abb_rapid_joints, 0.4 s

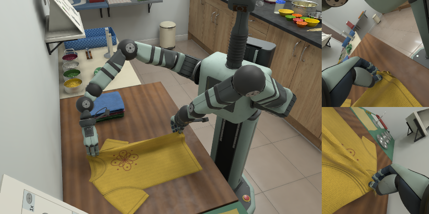R joints 123 35 14 75 -9 -39 -76, 591 -283 63, 1 1 -100, 54 84 1, 0, tips 14 36 102, 17 49 105, 4 47 105, -11 43 102. L joints 132 -4 48 120 -5 -16 -80, 261 -105 63, -1 1 -100, 48 88 0, 0, tips 14 -36 103, 17 -48 105, 5 -48 105, -11 -42 103. Torso joints 648. Base. Camera 938 401 835, -59 -54 -60, -67 74 0
T_ROB_R: MoveAbsJ [123.3,34.9,14.0,75.3,-8.8,-39.2,-75.7], vmax, fine, tool0;
T_ROB_R: g_MoveTo 0.0;
T_ROB_R: Set_thumb [14.1,36.1,102.2];
T_ROB_R: Set_index [17.1,49.5,105.4];
T_ROB_R: Set_middle [3.8,47.1,104.5];
T_ROB_R: Set_ring [-10.7,42.9,102.1];
T_ROB_L: MoveAbsJ [131.7,-4.1,48.3,119.7,-4.9,-15.7,-79.8], vmax, fine, tool0;
T_ROB_L: g_MoveTo 0.0;
T_ROB_L: Set_thumb [13.8,-35.7,103.1];
T_ROB_L: Set_index [17.2,-48.3,105.5];
T_ROB_L: Set_middle [4.9,-48.0,105.2];
T_ROB_L: Set_ring [-10.9,-41.8,102.7];
Set_torso [647.7];
Set_base [0.0,0.0,0.0];

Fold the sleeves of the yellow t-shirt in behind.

T_ROB_R: MoveAbsJ [125.6,31.3,16.0,73.8,-7.1,-41.4,-72.1], vmax, fine, tool0;
T_ROB_R: Set_thumb [17.4,65.3,83.9];
T_ROB_R: Set_index [16.5,26.6,94.2];
T_ROB_R: Set_middle [4.2,37.5,99.4];
T_ROB_R: Set_ring [-10.6,43.0,101.7];
T_ROB_L: MoveAbsJ [136.9,2.3,47.4,121.8,-5.3,-22.1,-80.1], vmax, fine, tool0;
T_ROB_L: Set_thumb [18.1,-66.9,83.6];
T_ROB_L: Set_index [16.1,-24.4,93.5];
T_ROB_L: Set_middle [4.5,-36.0,99.2];
T_ROB_L: Set_ring [-10.8,-41.3,102.6];
Set_base [-0.2,0.0,0.0];
